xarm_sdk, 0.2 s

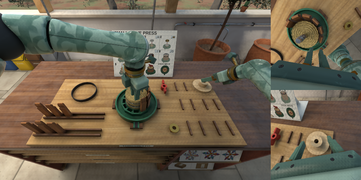R 624 -423 114, 60 25 -76, 38 -92 0, 75. L 442 0 186, 0 -1 -100, -88 -47 0, 20. Base. Head 0 48. Camera 138 -1 554, 67 0 -74, 0 -100 0
right.set_servo_cartesian([624.4, -422.9, 114.0, -180.0, -40.1, 22.5])
right.set_gripper_position(580)
left.set_servo_cartesian([441.5, -0.3, 186.5, 179.8, -0.3, -61.6])
left.set_gripper_position(153)
base.move(0.0, 0.0, 0.0)
head.move(-0.1, 47.9)

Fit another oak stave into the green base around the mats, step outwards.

right.set_servo_cartesian([624.2, -422.3, 114.5, -180.1, -40.1, 22.5])
left.set_servo_cartesian([431.9, 59.6, 196.9, 179.8, -0.3, -67.1])
left.set_gripper_position(157)
